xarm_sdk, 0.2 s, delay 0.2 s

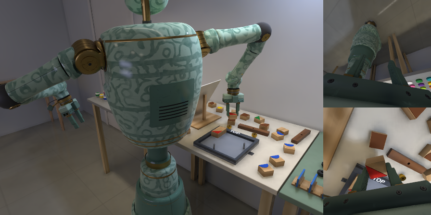R 73 -527 92, -13 5 -99, -43 -90 1, 43. L 308 305 142, -17 -30 -94, 87 -50 0, 58. Base. Camera -792 339 628, 84 -39 -38, -44 -90 -4
right.set_servo_cartesian([73.2, -527.2, 92.3, 179.4, 8.1, -25.7])
right.set_gripper_position(331)
left.set_servo_cartesian([307.6, 305.4, 142.3, 179.8, 19.8, 60.1])
left.set_gripper_position(449)
base.move(0.0, 0.0, 0.0)

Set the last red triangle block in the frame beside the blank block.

right.set_servo_cartesian([4.0, -443.8, 86.0, 179.5, 8.3, 10.7])
right.set_gripper_position(255)
left.set_servo_cartesian([307.7, 305.4, 142.5, 179.7, 19.8, 60.1])
base.move(0.0, -0.1, 0.0)
